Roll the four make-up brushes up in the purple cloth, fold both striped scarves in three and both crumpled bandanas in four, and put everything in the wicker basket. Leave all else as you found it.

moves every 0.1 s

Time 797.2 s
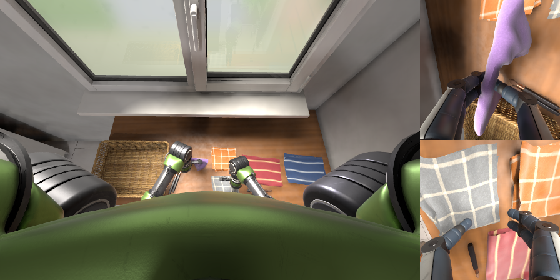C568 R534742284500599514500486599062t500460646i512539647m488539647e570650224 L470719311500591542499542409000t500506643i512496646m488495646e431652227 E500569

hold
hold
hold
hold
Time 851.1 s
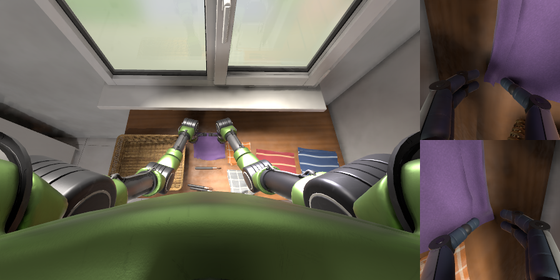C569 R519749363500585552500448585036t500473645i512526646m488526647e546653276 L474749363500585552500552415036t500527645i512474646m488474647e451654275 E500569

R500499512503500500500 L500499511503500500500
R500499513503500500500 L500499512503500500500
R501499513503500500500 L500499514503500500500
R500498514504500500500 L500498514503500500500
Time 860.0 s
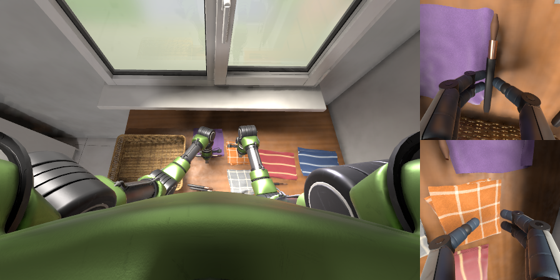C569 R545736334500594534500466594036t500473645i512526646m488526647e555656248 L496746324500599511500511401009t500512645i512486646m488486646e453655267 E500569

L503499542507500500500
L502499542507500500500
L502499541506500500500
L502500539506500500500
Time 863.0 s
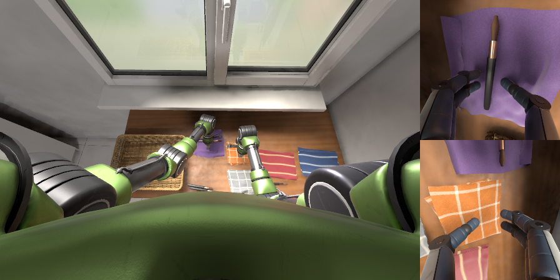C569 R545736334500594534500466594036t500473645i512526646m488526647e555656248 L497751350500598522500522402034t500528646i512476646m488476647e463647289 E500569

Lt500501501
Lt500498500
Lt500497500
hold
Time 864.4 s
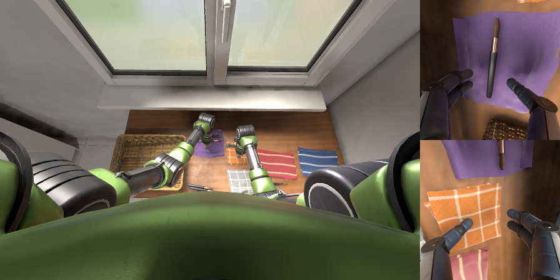C569 R542737335500594534500466594060t500461645i512538646m488538647e555656250 L495744349499597526500526403059t500539646i512463646m488462647e459651281 E500569

R477506502 L480496491504500501500
R472506503500500502500 L474497488504500501500
R468506502500500502500 L470497487504500502500
R464506503 L467498486504500502500
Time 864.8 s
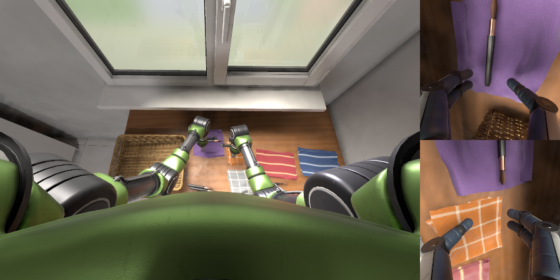C569 R534740336498594534501466594060t500461645i512538646m488538647e555656253 L487742346498595530499530405059t500539646i512462646m488462647e454654272 E500569

R463507502500500502500 L466498486504500502500
R467506502500500502500 L469499487504500501500
R474504502 L476499490
R485502500500500502500 L485500494
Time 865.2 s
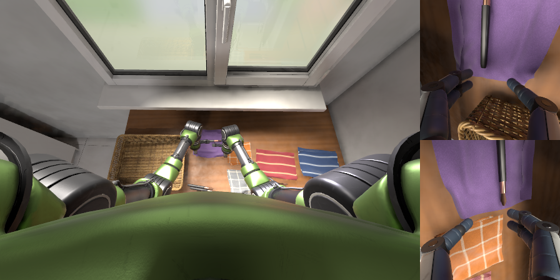C569 R523742337497594534501466594060t500461645i512538646m488538647e553656257 L478742342497594533499533406059t500539646i512462646m488462647e449656263 E500569

R493500500
L498500498
hold
hold
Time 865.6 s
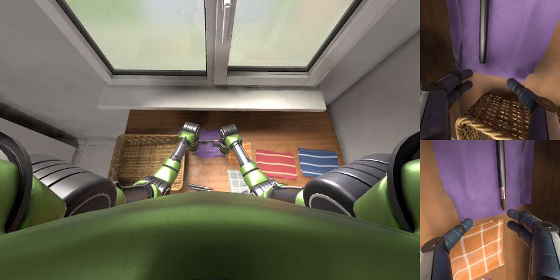C569 R521742337495594534502466594060t500461645i512538646m488538647e553656258 L475742341497594534499534406059t500539646i512462646m488462647e448656262 E500569

R500501499 L500501498
R500503499 L500503498
R500506499 L501506497
R501508499 L501508497
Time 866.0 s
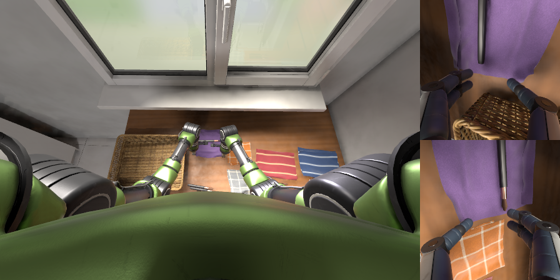C569 R521743337495594534502466594060t500461645i512538646m488538647e553656258 L475743341497594534499534406059t500539646i512462646m488462647e448656262 E500569

R501510499 L501510496
R501511498 L501511496
R500511499 L501511496
R500511498 L501511496
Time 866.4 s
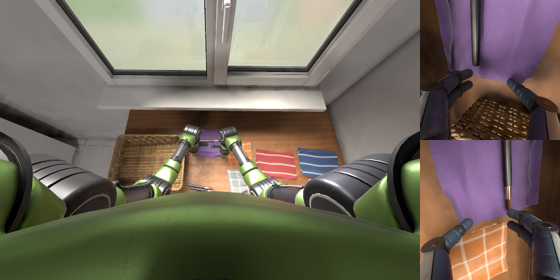C569 R521747337495594534502466594060t500461645i512538646m488538647e552656259 L475747340497594534499534406059t500539646i512462646m488462647e448656262 E500569

R500509499 L501509497
R500506499 L500506497
R500503500 L500503498
L500501499
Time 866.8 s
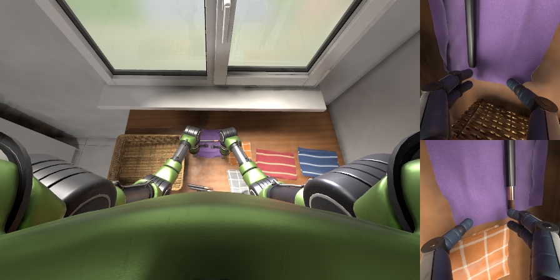C569 R521749337495594534502466594060t500461645i512538646m488538647e552656261 L476749339497594534499534406059t500538645i512462646m488462647e449656263 E500569

Lt500501500
hold
Lt500502500
Rt500499501
R500500497 L500501498
R500500494 L500501495t500502500
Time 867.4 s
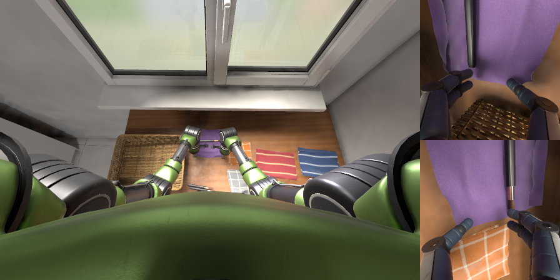C569 R521749337495594534502466594059t500462646i512538646m488538647e552656261 L476749339497594534499534406058t500538645i512462646m488462647e449656263 E500569

R500501490 L500500490t500503500
R501501485 L500500484
R501501480 L500500480
R501501476t500497500 L499500477t500503501
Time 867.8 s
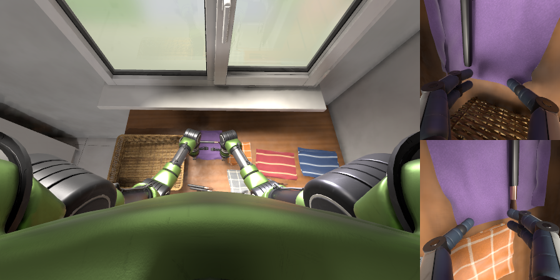C569 R521749332495594534502466594058t500463646i512538646m488538647e553656257 L476749334497594534499534406059t500539645i512462646m488462647e447656259 E500569

R500501475 L499501476
R500501475t500496500 L499501475
R500500476 L500501475
R501501476 L500501476
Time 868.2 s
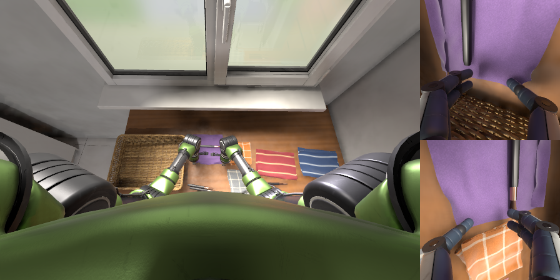C569 R521749324495594534502466594059t500462645i512538646m488538647e556656251 L476749326497594534499534406059t500538646i512462646m488462647e445656253 E500569

R501501476t500496500 L499501476t500504500
R500501475 L499501476
R500501474 L499501475
R500501475 L500501475
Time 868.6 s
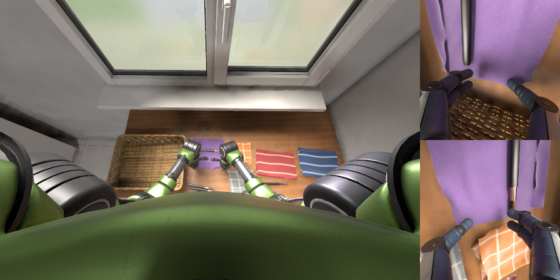C569 R521749316495594534502466594059t500461645i512538646m488538647e559656245 L475749319497594534499534406059t500539645i512462646m488462647e441656247 E500569

R501501475 L499501475
R501501475t500496501 L499501475t500504501
R501501475 L499501476
R501501475499500500500 L499501476499500500500
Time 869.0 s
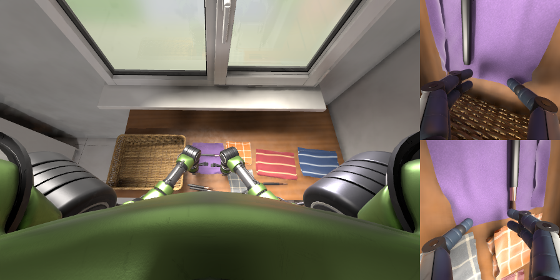C568 R521749309495594534502466594060t500461646i512538646m488538647e563655239 L475749311497594534499534406059t500539646i512462646m488462647e438655242 E500569

R501501475 L499502476
R501502475 L499502475
R501502476 L500502476
R501502477 L499502477t500505500
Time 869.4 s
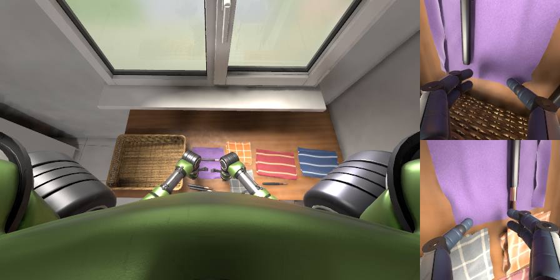C568 R521749301495594533502467594059t500461646i512538646m488538647e567654235 L475749303497594533499533406059t500538646i512462646m488462647e434654238 E500569

R501501479t500496500 L499501480500500500500
R500501483 L499502484
R500502488 L499502489t500505500
hold
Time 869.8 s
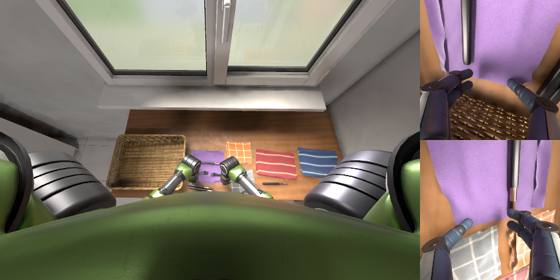C568 R521749296495594533502467594060t500461646i512538646m488538647e570653233 L475749299497594533499533406060t500539645i512462646m488462647e431654235 E500569

R501501497499500500500
R501501498
hold
hold
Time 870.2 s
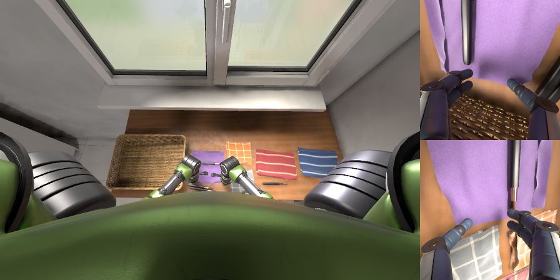C568 R521749296495595532502468595060t500460645i512538646m488538647e570653233 L475749298497594533499533405060t500539645i512462646m488462647e431654235 E500569

hold
hold
hold
hold
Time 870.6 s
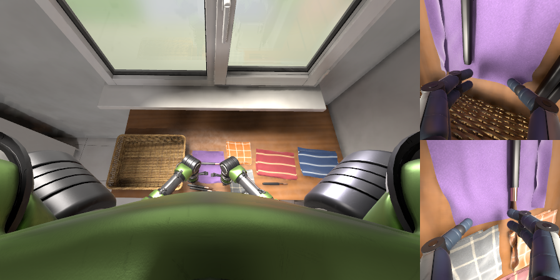C568 R521749296495595532502468595060t500460645i512538646m488538647e570653233 L475749298497594533499533405060t500539645i512462646m488462647e431654235 E500569

hold
Rt500497500 L500495499
L501489500
L502483503502500500500t500502500
Rt500498500 L504481507t500497500
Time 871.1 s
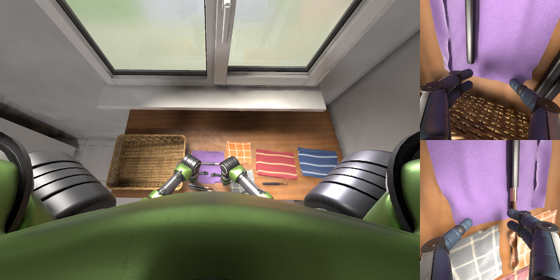C568 R521749296495595532502468595061t500460645i512538646m488538647e570653233 L476747299497594533499533406064t500543646i512462646m488462647e430653234 E500569

L506484514
L508489520501500499500t500497500
L511493528t500498500
L513495533500500499500
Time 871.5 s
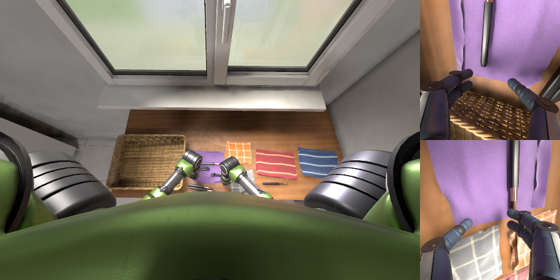C568 R521749296495595532502468595061t500460645i512538646m488538647e570653233 L478742305497594534499534406061t500540646i512462646m488462647e432654237 E500569

L516496538500500499500
L517497539500500499500
Rt500499501 L518497538500500499500
L520498536
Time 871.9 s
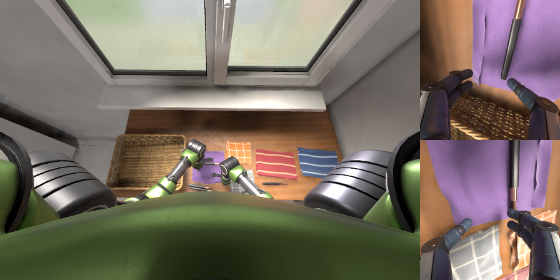C568 R521749296495595532502468595061t500460645i512538646m488538647e570653233 L483741316498594534500534406060t500539646i512462646m488462647e440656246 E500569

L522498532500500499500
L524499528500500499500
L528500524
Rt500499500 L532501522
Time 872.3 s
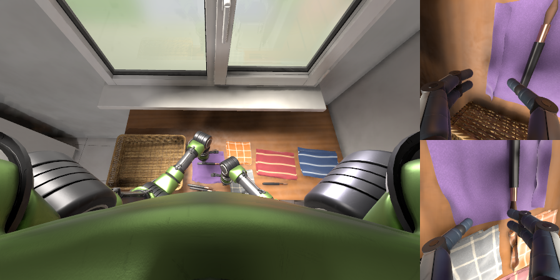C568 R521749296495595532502468595060t500461646i512538646m488538647e570653233 L492741328499594534500534406060t500539646i512462646m488462647e447656257 E500569

L536502520499500499500
L538503518
L535504515
L531506512499500500500
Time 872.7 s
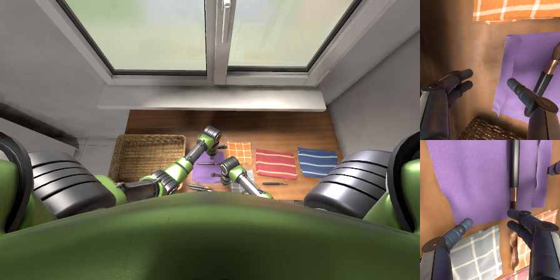C569 R521749296495595532502468595060t500461646i512538646m488538647e570653233 L503742334500594533500533406060t500539646i512462646m488462647e455655268 E500569

L524510508
L518515505498500500500
L511518502
L506517501
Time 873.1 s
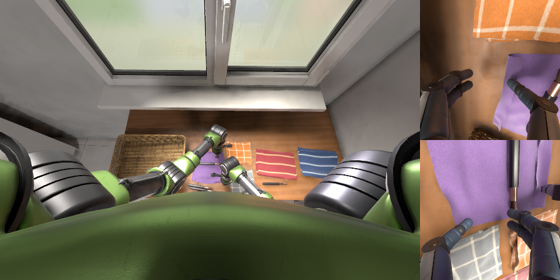C569 R521749295495595532502468595060t500461646i512538646m488538647e570653233 L511746337499595532500532405060t500539646i512462646m488462647e462652275 E500569

L502511499
L501505499
hold
hold
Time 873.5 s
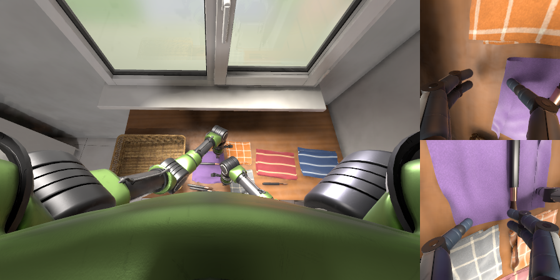C568 R521749296495595532502468595060t500461646i512538646m488538647e570653233 L512750337500595531500531405059t500538645i512462646m488462647e464651277 E500569

Lt500501500
hold
Rt500500499 L499501501t500502500
L499500502
L499500504
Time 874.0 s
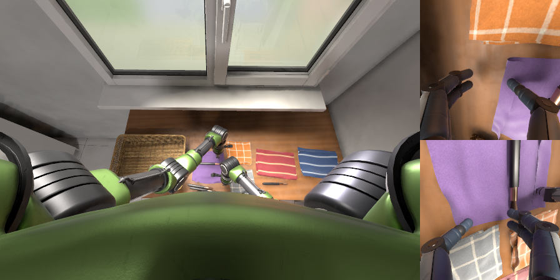C568 R521750296495595532502468595060t500461645i512538646m488538647e570653233 L512750337500595531500531405060t500539645i512462646m488462647e464651277 E500569

Rt500499500 L499500506
Rt500499501 L499500508
L499500510
L499500511502500500500
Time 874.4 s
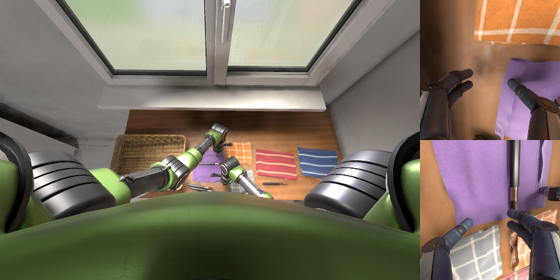C569 R521750296495595532502468595060t500461645i512538646m488538647e570653233 L512749340500595531500531405061t500540645i512462646m488462647e465650279 E500569

L498500511
L499500511t500500501
L499500511502500500500
L499501511t500498501
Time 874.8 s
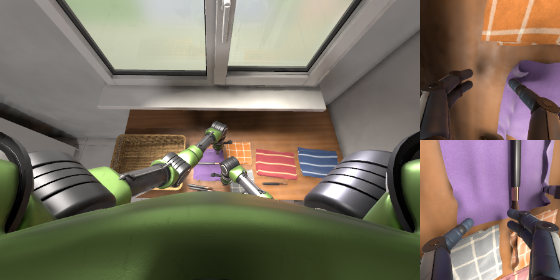C568 R521750296495595532502468595058t500462645i512538646m488538647e570653233 L512749344500595532500532405062t500542646i512462646m488462647e466649282 E500569

L498501511
Rt500497500 L498501511502500500500t500497500
L498501511t500497500
L498501509502500500500
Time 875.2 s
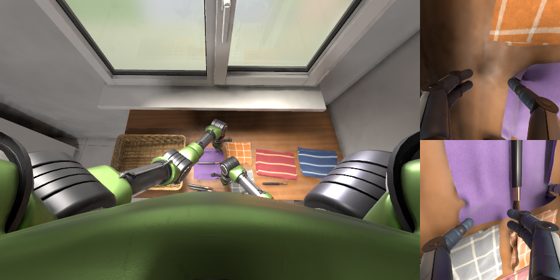C568 R521750296495595532502468595058t500462645i512538646m488538647e570653233 L511749347500595533500533405061t500540646i512462646m488462647e467648285 E500569

Rt500496500 L499501508t500497500
L499501505502500500500
hold
Rt500495501
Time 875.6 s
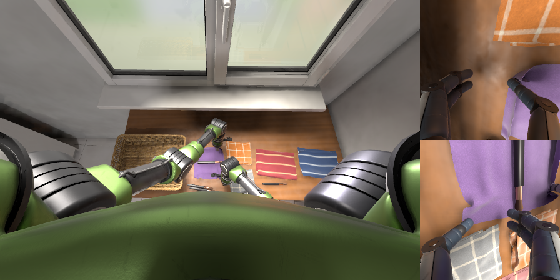C569 R521750296495595532502468595059t500462645i512538646m488538647e570653233 L511749349500594533500533406061t500540646i512462646m488462647e468647286 E500569

L499501501t500497500
hold
hold
Rt500495500
Lt500496500
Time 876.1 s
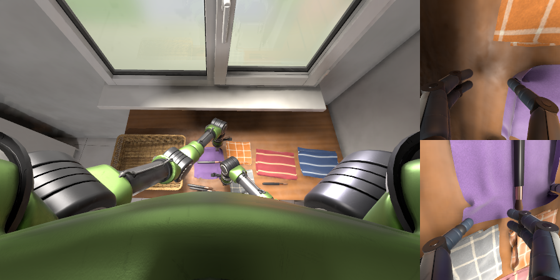C568 R521749296495595532502468595059t500462646i512538646m488538647e570653233 L511749349500594533500533406060t500540646i512462646m488462647e468647287 E500569

hold
Rt500494500 L499500501
L499500502
L499500503
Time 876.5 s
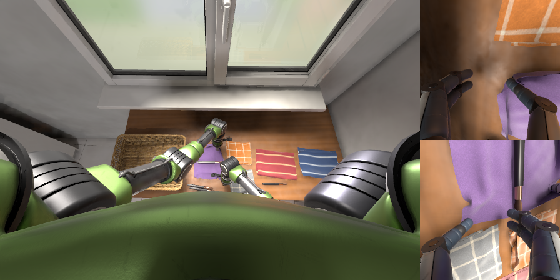C569 R521749296495595532502468595060t500461645i512538646m488538647e570653232 L511749349500594533500533406058t500538646i512462646m488462647e468647286 E500569

L499499503
L500498504t500499499
L500498504
L500497503t500502500
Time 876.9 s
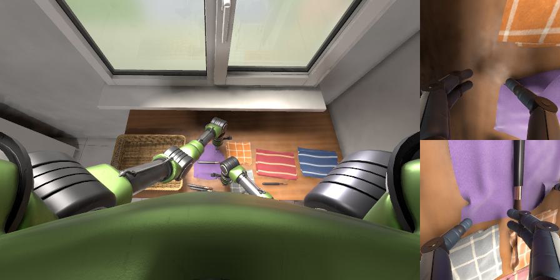C569 R521749295495595532502468595061t500460645i512538646m488538647e570653232 L511749350500594534500534406057t500536645i512462646m488462647e469647287 E500569

L500497503
L500496503
Rt500497501 L500496502t500501500
L500497501t500501500
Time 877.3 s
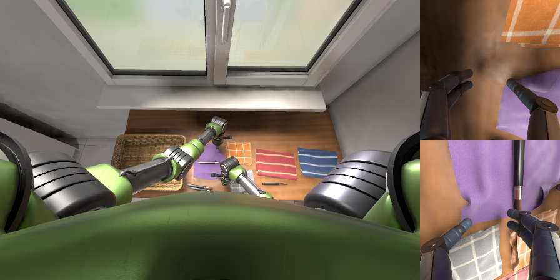C569 R521749295495595532502468595061t500460646i512538646m488538647e570653232 L512748352500594534500534406059t500538645i512462646m488462647e469646288 E500569

L499497500
L497495499
Rt500497500 L494492496499500500500
L489487493497500500500
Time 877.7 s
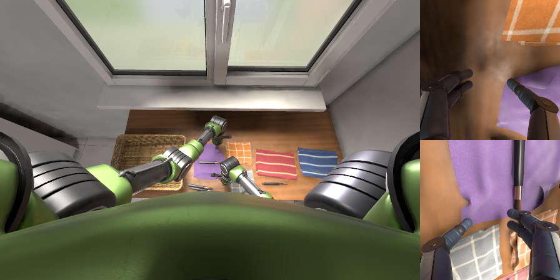C569 R521749295495595532502468595061t500460646i512538646m488538647e570653232 L511746351500594534500534406059t500539645i512462646m488462647e468647287 E500569

Rt500498500 L486484490496500500500
L484482488495500500500
L483482485494500500500
L483482484494500500500
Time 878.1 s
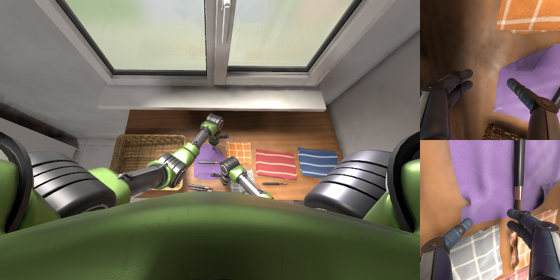C569 R521749295495595532502468595060t500460646i512538646m488538647e570653232 L505740347500596528500528404059t500539645i512462646m488462647e463650281 E500569

L483483482493500500500
L485484481493500500500
L487486482494500500500
L489489485495500500500
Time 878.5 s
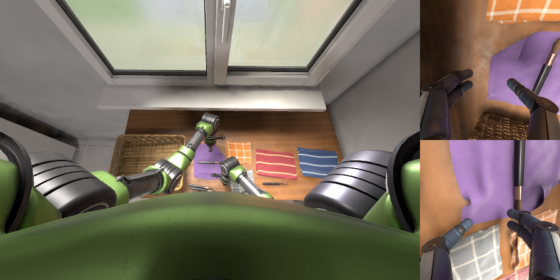C569 R521749295495595532502468595060t500460646i512538646m488538647e570653232 L500735341500598520500520402059t500539645i512462646m488462647e458652276 E500569

Rt500498500 L492493488496500500500
L496496493
L498498496
hold
Rt500499501
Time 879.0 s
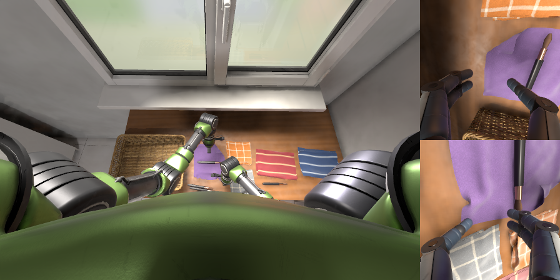C569 R521749295495595532502468595060t500460645i512538646m488538647e570653232 L499734339500598518500518402059t500539645i512462646m488462647e457653274 E500569

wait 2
L502501499
L505503499501500500500
L509507499503500500500
L513510499504500500500
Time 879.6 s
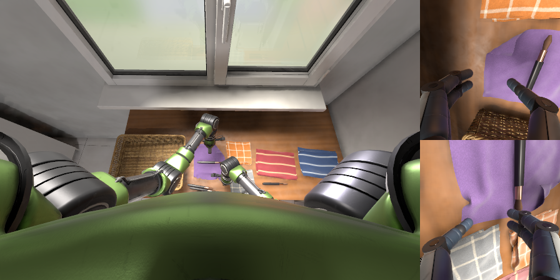C569 R521749295495595531502469595060t500461646i512538646m488538647e570653232 L500735339500598519500519402059t500539645i512462646m488462647e457653275 E500569

L515514499505500500500
Rt500498500 L516516499506500500500
L516518499506500500500
L514519499506500500500
